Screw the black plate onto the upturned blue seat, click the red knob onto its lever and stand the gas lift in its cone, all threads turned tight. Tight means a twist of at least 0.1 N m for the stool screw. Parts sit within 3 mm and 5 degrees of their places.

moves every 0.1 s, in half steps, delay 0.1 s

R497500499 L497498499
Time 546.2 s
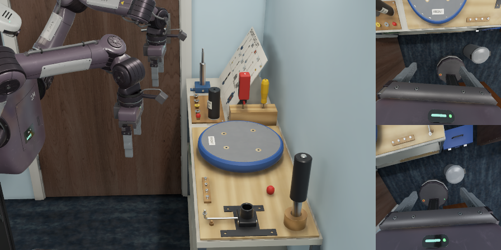C529 R458686554500600500489500401110e389614519 L472680654500600500489500401110e400615680

B503503501
B511509504
B522518507
B531526511
B538532513
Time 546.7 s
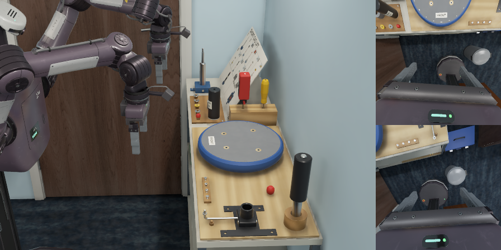C529 R468686561500600500491500400110e400614527 L479680661501600500491500400110e408615686

B543536515
B544537515
B543536515
B538532513
B531527511
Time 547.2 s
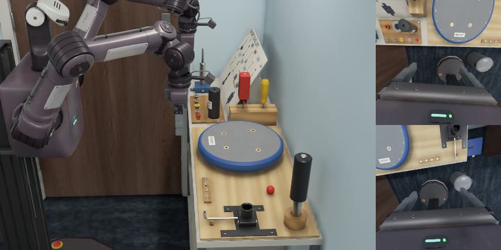C529 R496686587499600500496500400110e428613547 L502681687500600499496499400110e427615707

B523519508
B513511505
B505504502
B508505503
B518512506
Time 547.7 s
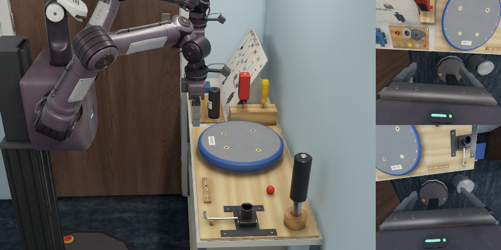C529 R503685594500600500498500400110e438613553 L507679695501600500498500400110e433614715

R507502505 B529520509
B537526511
B543530513
B545532514
B544532514
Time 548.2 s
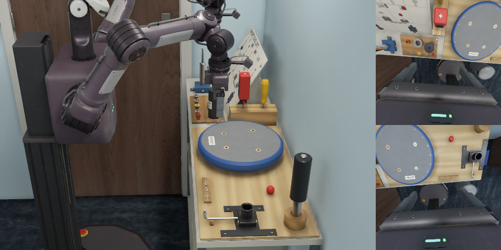C529 R527686615499600500503500400110e462614571 L526681715500600500503500400110e451615730

B541529513
B535525511
B528520509
B519514506
B509506503
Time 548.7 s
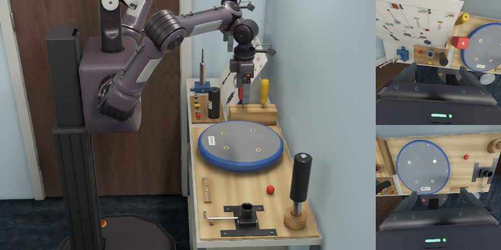C529 R545686633499600499507499400110e481613586 L540681734500600499507499400110e464615746

hold
hold
hold
hold
hold
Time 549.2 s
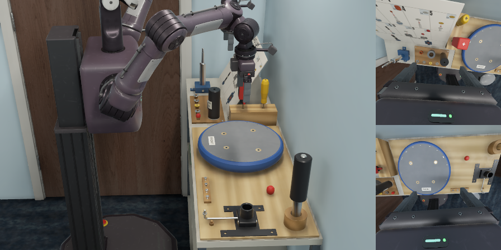C529 R544685633500600500507500400110e482613586 L539680733500600500507500400110e464615746

hold
hold
hold
hold
hold
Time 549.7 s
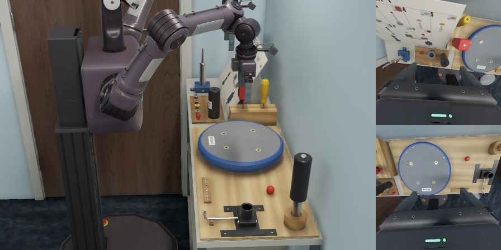C529 R544685633500600500507500400110e482613587 L540680733500600500507500400110e464615746

R499496498 L499496498
R497484499e505486504 L499484498e507486496
R497470499e505470504 L497468499e506470499
R497458499e505460504 L496456500e505460497
R496450497e502458508 L496450497e507456492
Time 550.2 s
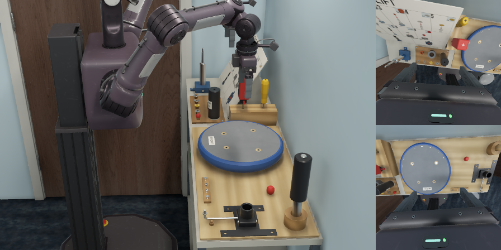C529 R544680633500600500507500400110e482608587 L540674734500600500507500400110e464609746

R497446499e500456509 L499448498e508456489
R499454498e504458507 L497454499e508458493
R499460498e505460504 L497458499e505460497
R497458499e505460504 L497456499e507460496
R496456497e505460504 L496456497e507460496
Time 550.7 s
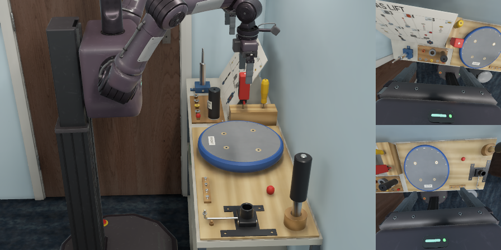C529 R544667633500600500507500400110e481596587 L540661734500600500507500400110e464597745

R496458497e505462504 L496460497e507460496
R497458499e505462504 L497460499e507462496
R497460499e505462504 L497460499e507462496
R497462499e505462504 L499460498e508462498
R499462498e505462504 L496460497e508462498
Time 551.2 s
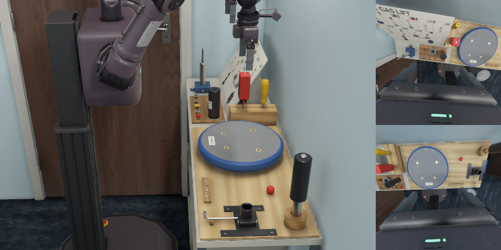C529 R544655633500600500507500400110e481584587 L540650734500600500507500400110e464586745

R498468497e507464501 L496466497e505464502
R496478497e509472500 L497478499e507472505
hold
hold
hold
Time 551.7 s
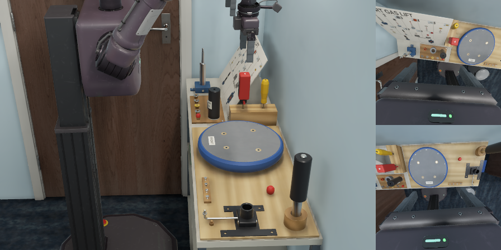C529 R544651633500600500507500400110e482579586 L540646734500600500507500400110e465580746

hold
hold
R496520477500500500497 L500508491499510498497
R494544453500500500493 L505522484495522496494
R494562432 L511530478494530494500
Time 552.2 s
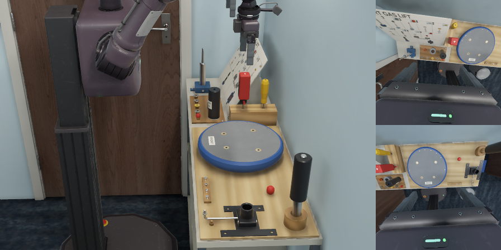C529 R544656628500600499507499400110e483581581 L541648732502600498499498400110e465581748

R494570423502502499489 L512534477496534493500
R494576421 L511536478496536493496
R493576422500502500496e509546435 L510534476494536494492
R494574423 L511534478493534492500
R494576423499502498496 L510536481493534492496e520528523
